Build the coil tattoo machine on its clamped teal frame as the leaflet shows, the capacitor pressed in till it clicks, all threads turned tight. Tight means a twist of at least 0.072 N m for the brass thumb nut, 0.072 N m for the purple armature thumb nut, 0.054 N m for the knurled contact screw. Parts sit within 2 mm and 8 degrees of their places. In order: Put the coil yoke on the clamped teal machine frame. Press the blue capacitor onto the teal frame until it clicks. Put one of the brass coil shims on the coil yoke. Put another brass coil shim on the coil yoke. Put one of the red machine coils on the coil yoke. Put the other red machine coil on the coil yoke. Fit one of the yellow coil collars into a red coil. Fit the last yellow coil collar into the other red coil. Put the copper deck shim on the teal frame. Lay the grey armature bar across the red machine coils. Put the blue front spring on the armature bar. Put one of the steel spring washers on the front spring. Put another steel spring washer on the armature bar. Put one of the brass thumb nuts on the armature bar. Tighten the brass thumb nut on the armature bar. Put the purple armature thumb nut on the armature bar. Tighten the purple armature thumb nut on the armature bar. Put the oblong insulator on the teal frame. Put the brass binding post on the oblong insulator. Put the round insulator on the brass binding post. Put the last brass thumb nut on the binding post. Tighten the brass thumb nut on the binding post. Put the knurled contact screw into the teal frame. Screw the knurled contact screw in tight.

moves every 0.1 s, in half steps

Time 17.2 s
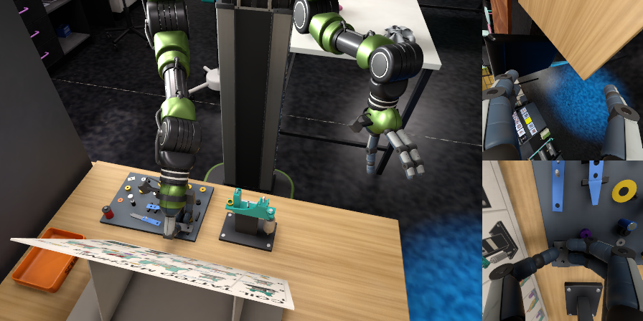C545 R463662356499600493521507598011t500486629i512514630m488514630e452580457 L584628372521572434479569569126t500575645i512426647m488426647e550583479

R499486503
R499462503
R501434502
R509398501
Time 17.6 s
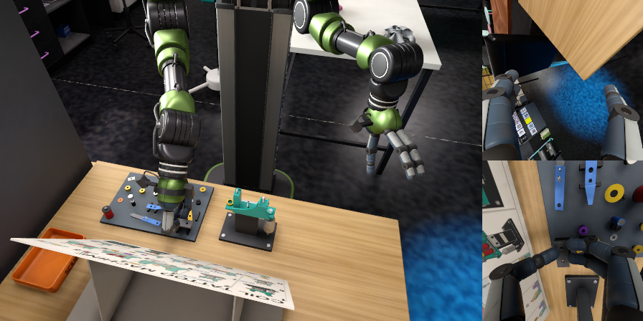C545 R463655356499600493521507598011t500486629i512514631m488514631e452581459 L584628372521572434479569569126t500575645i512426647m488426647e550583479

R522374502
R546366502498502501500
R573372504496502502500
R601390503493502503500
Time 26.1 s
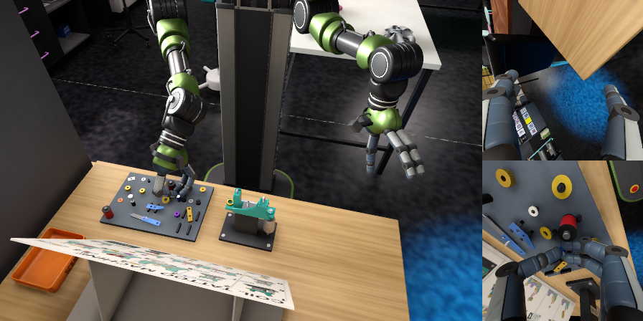C545 R458661378505597475567515573000t500491630i512508631m488509632e447584485 L584628372521572434479569569126t500575645i512426647m488426647e550583479

Rt500504497i500499498m500497497
Rt500504496m500496496
Rt500506497i500497499m500493497
Rt500506497i500496499m500492497
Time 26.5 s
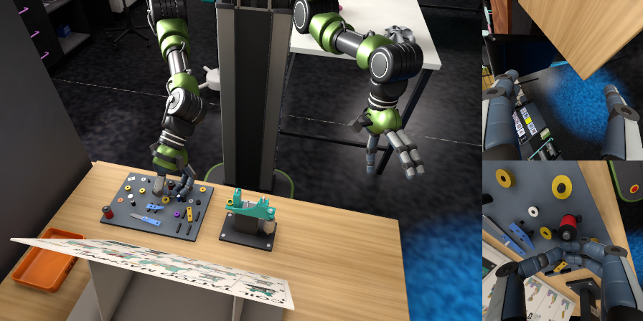C545 R458661378505597475567515573000t500492629i512506629m488510631e447584485 L584628372521572434479569569126t500575645i512426647m488426647e550583479

Rt500507497
Rt500507496m500491496
Ri500498499m500491495
hold
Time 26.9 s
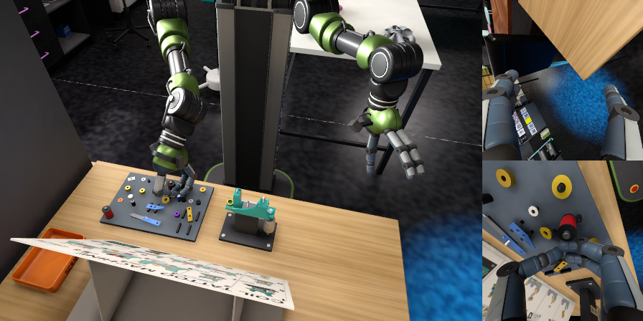C545 R458660378505597475567515573000t500492630i512503629m488510632e447584485 L584628372521572434479569569126t500575645i512426647m488426647e550583479

R501498502
R501494502
R508478499500496500500
R521456489500488500500
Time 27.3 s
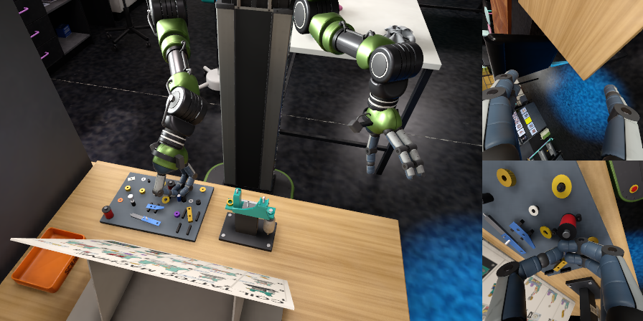C545 R459660378506597475566515573000t500492630i512502629m488510632e447584485 L584628372521572434479569569126t500575645i512426647m488426647e550583479

R546434474499474498500
R572418459498456496500
R592410446496444495500
R603406440496438495500
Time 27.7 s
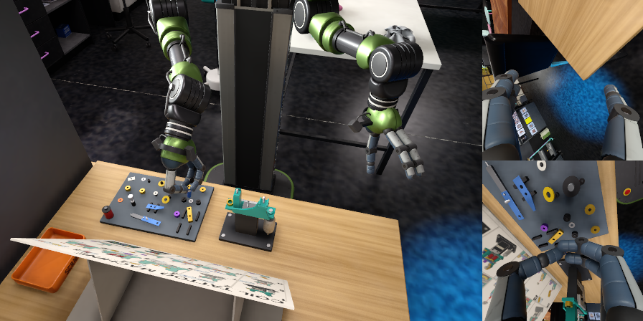C545 R469648372512597477550514586000t500493629i512502629m488510632e448584482 L584628372521572434479569569126t500575645i512426647m488426647e550583479

R605406439496436495500
R603408440496438495500
R589422448496444495500
R570448460497456497500
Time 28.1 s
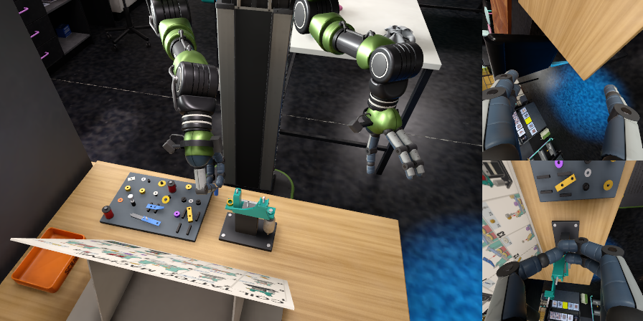C545 R484634363521596480521516597000t500493629i512502629m488510632e451583472 L584628372521572434479569569126t500575645i512426647m488426647e550583479

R544474475498472496500
R521490489499486498500t500506497m500490494
hold
hold
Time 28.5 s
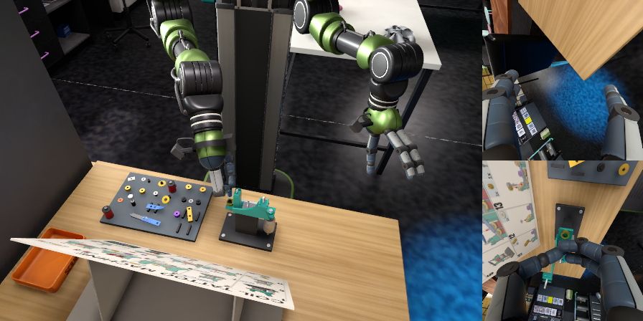C545 R492629358525595483505516599000t500493630i512502629m488510632e453583467 L584628372521572434479569569126t500575645i512426647m488426647e550583479

hold
hold
hold
hold
R500506500511490500500
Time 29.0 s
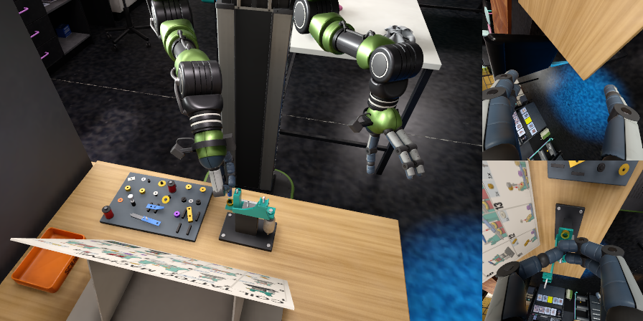C545 R492629358525595483505516599000t500493630i512502629m488510632e453583467 L584628372521572434479569569126t500575645i512426647m488426647e550583479

R498510496520480500500
R500514496520478500500
R500516496515484500500
R500520500509490501500
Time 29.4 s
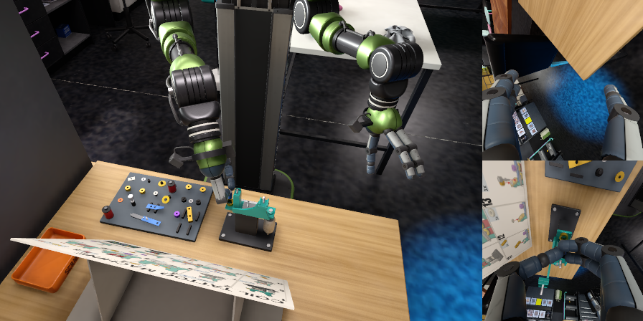C545 R492632357526597495495506600000t500493630i512502629m488510632e454581461 L584628372521572434479569569126t500575645i512426647m488426647e550583479

R499520503
R499514503
R499510503
R498508501
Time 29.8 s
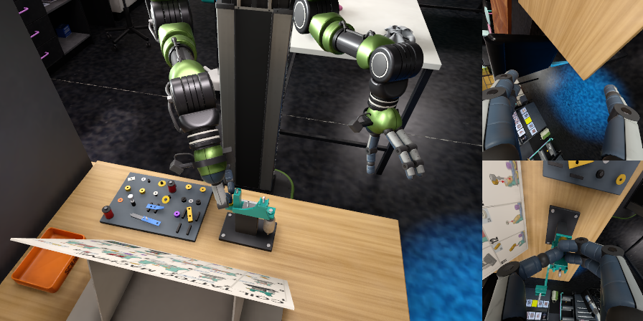C545 R492635358525597498493504600000t500493630i512502629m488510632e454581460 L584628372521572434479569569126t500575645i512426647m488426647e550583479

R499508503
R499506503m500489493
hold
hold
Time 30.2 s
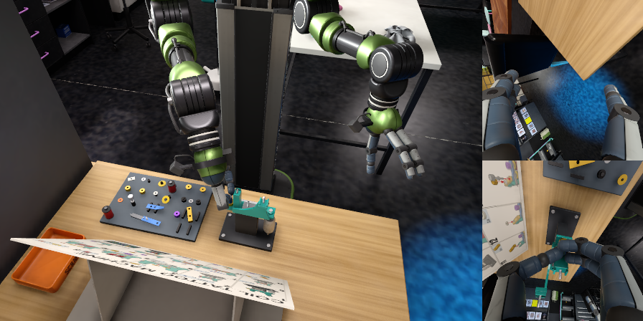C545 R492636357526597497493505600000t500492630i512502629m488510632e454581460 L584628372521572434479569569126t500575645i512426647m488426647e550583479

R499500503
R499498503
hold
hold
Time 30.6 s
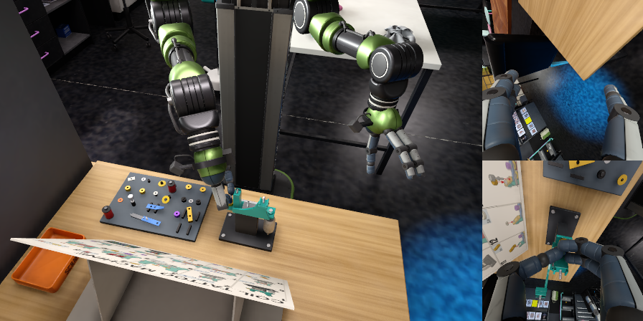C545 R492635357525597498493504600000t500492630i512502629m488510632e454581460 L584628372521572434479569569126t500575645i512426647m488426647e550583479

hold
R499500503
R499502503
R499504503
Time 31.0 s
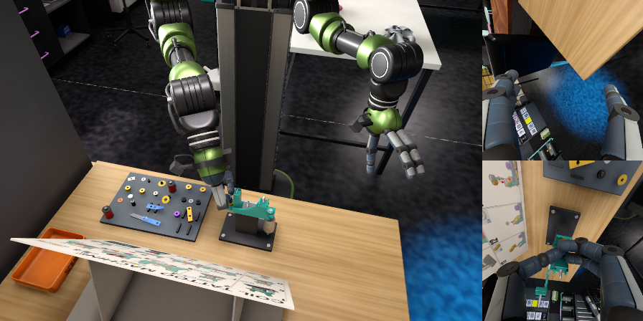C545 R492635357525597497493505600000t500492630i512502629m488510632e454581460 L584628372521572434479569569126t500575645i512426647m488426647e550583479

hold
hold
hold
R500500504
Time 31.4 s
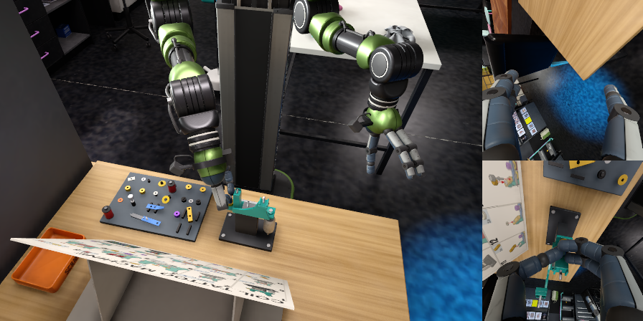C545 R492636357526597497493505600000t500492630i512502629m488510632e454581460 L584628372521572434479569569126t500575645i512426647m488426647e550583479

R499498503
R499496503
hold
R501496502
